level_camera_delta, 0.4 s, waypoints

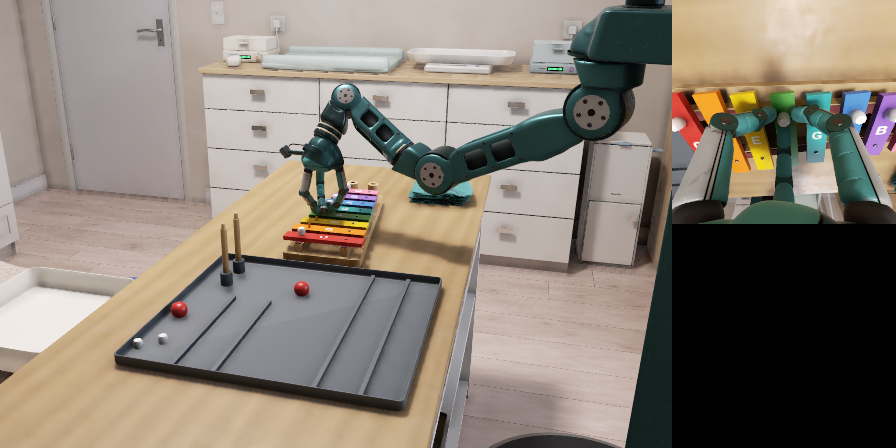R -30 514 1471, 0 100 0, 78 0 63, 21, tips 0 -20 152, 16 9 153, -16 9 152. Base. Camera 1366, 0 35 93, 100 0 0

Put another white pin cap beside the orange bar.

R498493495500500500505t500497500i503502499m497502500
